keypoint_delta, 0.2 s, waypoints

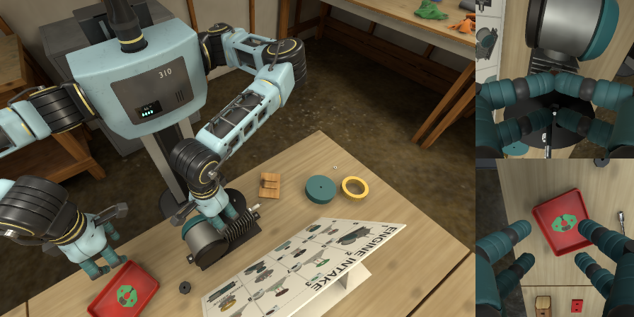R -310 507 150, 0 100 0, 54 0 -84, 41, tips 18 -29 131, 19 29 131, -19 28 131, -19 -29 131. L -94 545 243, 1 100 0, -73 0 68, 0, tips 19 6 108, 19 -7 108, -19 -9 109, -19 9 109. Base. Camera 723, -5 79 61, 100 7 0

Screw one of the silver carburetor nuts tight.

R500500500498500504503500496t500500500i500500500m500500500r500500500 L494502511511499510489499489t500499499i500501499m500503497r500497498 B500500500
